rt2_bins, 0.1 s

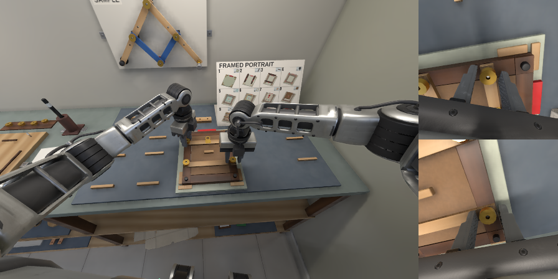R 447 -45 62, 0 1 -100, 13 -99 0, 34. L 520 145 62, 0 0 -100, 98 -22 0, 34. Base. Head 6 48. Camera 118 9 526, 67 7 -74, 11 -99 0

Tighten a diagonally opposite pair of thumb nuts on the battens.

0 128 128 128 128 128 129 255 128 127 128 128 128 127 254 128 128 128 128 128
